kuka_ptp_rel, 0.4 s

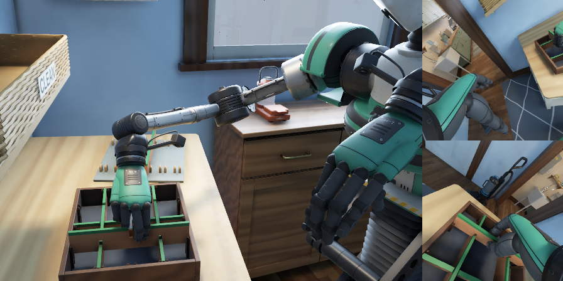R joints 56 41 -45 78 88 -70 -54, 574 -175 74, 4 6 -100, 30 95 7, 0, tips 14 39 124, 22 54 125, 9 53 126, -10 43 56, -22 41 51. L joints 95 69 -64 136 72 -91 63, 422 189 292, 0 -1 -100, -100 0 0, 96, tips 15 12 123, 21 -106 124, 4 -106 125, -13 -107 122, -28 -104 102. Torso joints 235. Camera 800 483 569, -46 -80 -38, -87 49 4

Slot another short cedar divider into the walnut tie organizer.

R: PTP_REL {A1 -0.76, A2 -0.42, A3 -0.11, A4 -0.79, A5 -0.22, A6 0.76, A7 -0.94}
